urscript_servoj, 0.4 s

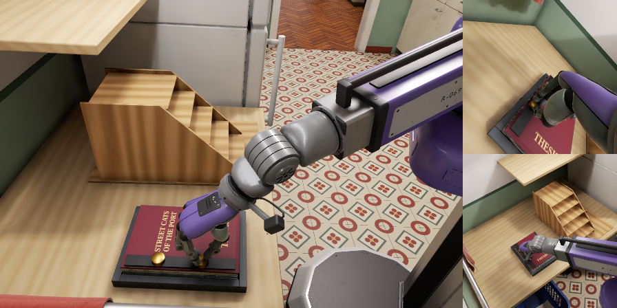R joints -50 78 37 -13 -43 23, 455 464 66, -1 0 -100, 83 56 -1, 5, tips 13 38 120, 23 58 122, 6 58 121, -8 29 65, -17 31 56. Torso joints 699. Base. Camera 288 774 576, 29 -73 -62, -92 -40 4
servoj([-0.8727, 1.3534, 0.037, -0.2288, -0.7433, 0.3985])
rq_move(242)
set_thumb([0.013, 0.038, 0.120])
set_index([0.023, 0.058, 0.122])
set_middle([0.006, 0.058, 0.121])
set_ring([-0.008, 0.029, 0.065])
set_little([-0.017, 0.031, 0.056])
set_torso([0.699])
set_base([0.000, 0.000, 0.0000])

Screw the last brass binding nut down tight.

servoj([-1.0043, 1.3658, 0.081, -0.6392, -1.1457, 1.3364])
rq_move(255)
set_thumb([0.017, 0.050, 0.115])
set_index([0.022, 0.056, 0.121])
set_middle([0.005, 0.054, 0.119])
set_ring([-0.008, 0.029, 0.062])
set_little([-0.016, 0.031, 0.057])
